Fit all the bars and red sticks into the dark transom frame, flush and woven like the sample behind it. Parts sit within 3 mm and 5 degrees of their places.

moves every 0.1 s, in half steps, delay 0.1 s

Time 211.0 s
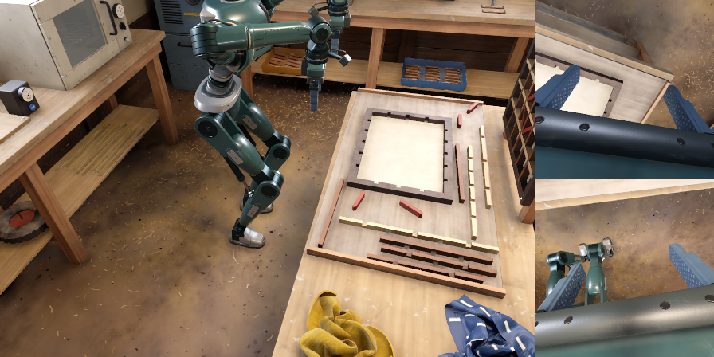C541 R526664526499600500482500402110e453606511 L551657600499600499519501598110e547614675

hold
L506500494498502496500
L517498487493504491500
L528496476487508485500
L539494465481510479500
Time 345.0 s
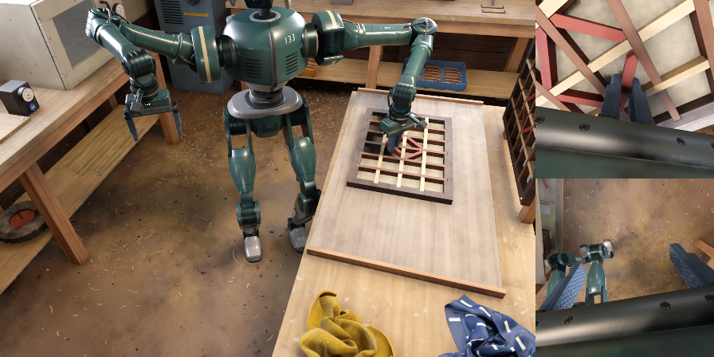C541 R412664487500600501402500480110e370607549 L596718528500600499411500455011e624644595

L500510500
L500514500
L500518500
L500518500
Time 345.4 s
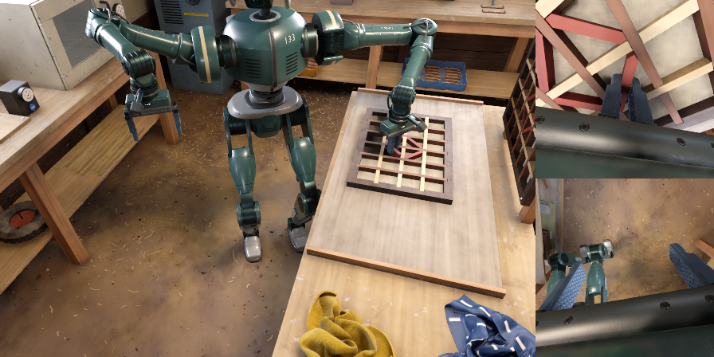C541 R412664487500600501402500480110e370607549 L596720528500600499411500455011e624644594

L500516500
L500510500
hold
hold
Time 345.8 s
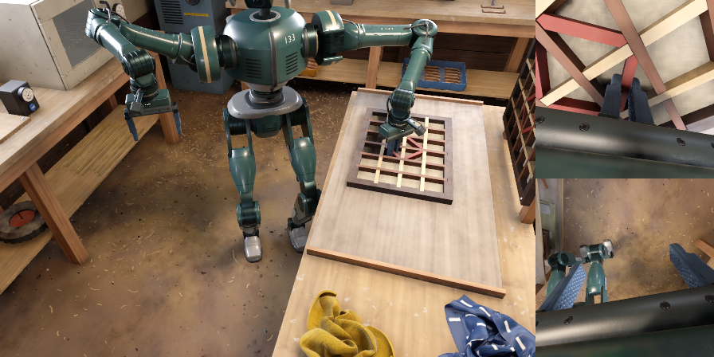C541 R412664487500600501402500480110e370607549 L596723528500600499411500455011e624645594

L500502500502500500511
hold
hold
hold
L500490500
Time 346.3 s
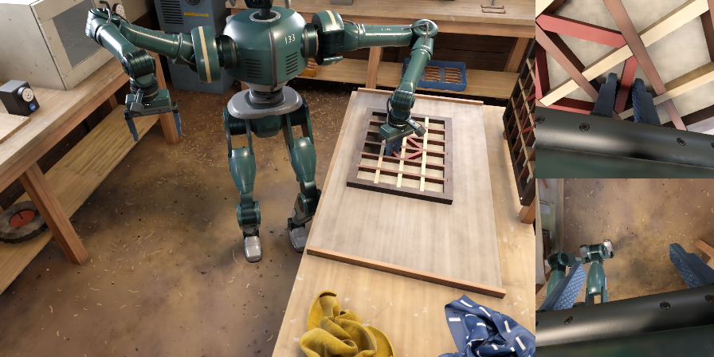C541 R412664487500600501402500480110e370607549 L596723528500600500411500455022e624645593

L500472500
L500450500
L500432500
L500422500500500500540
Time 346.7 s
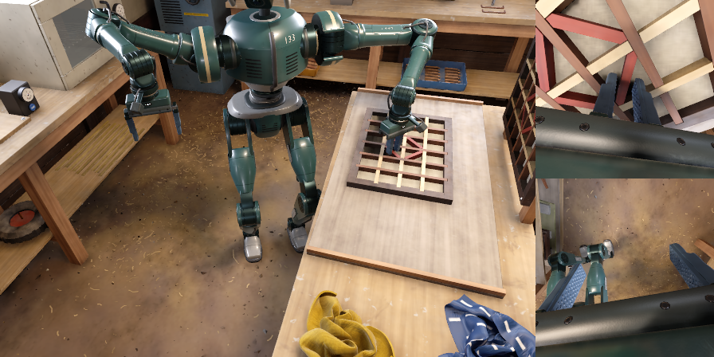C541 R412664487500600501402500480110e370607549 L596715528500600500411500455022e624643596

L500420500500500500540
L500424500500500500540
L500432498500500500540e498486502
L500444498500500500540e498486500
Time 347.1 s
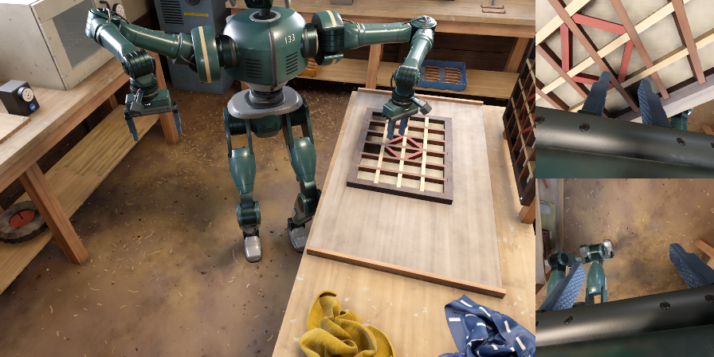C541 R412664487500600501402500480110e370606549 L596699528500600500411500455047e624641598

L500456500500500500540
L502470500502500500540
L502486500500500500540
L500498500500500500532
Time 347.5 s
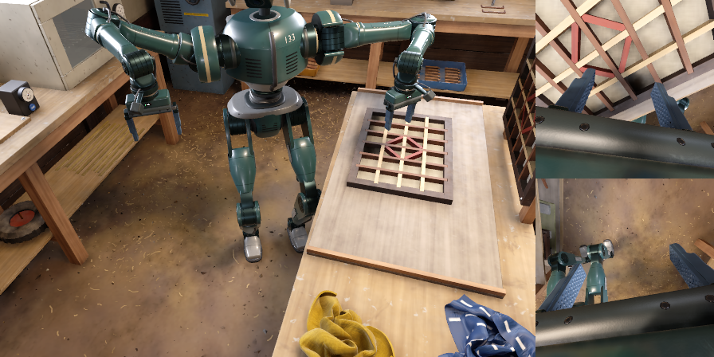C541 R412664487500600501402500480110e370606549 L596691528500600500411500455078e624640597

hold
hold
hold
hold
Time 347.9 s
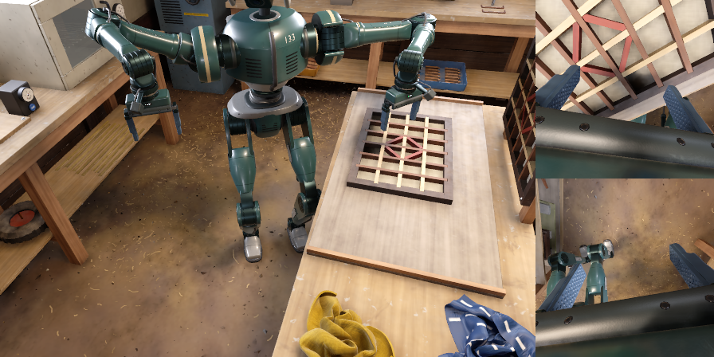C541 R412664487500600501402500480110e370606549 L596690528500600500411500455110e624640597

hold
hold
hold
hold
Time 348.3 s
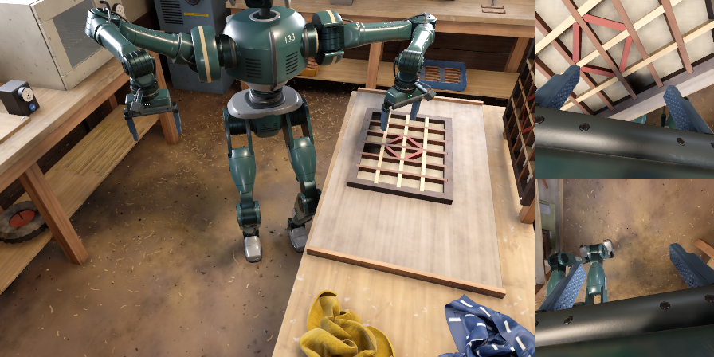C541 R412664487500600501402500480110e370606549 L596690528500600500411500455110e624640597

hold
hold
hold
hold
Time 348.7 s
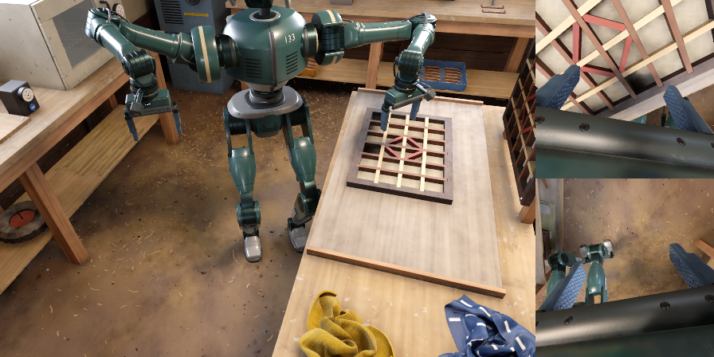C541 R412664487500600501402500480110e370606549 L596690528500600500411500455110e624640597

done
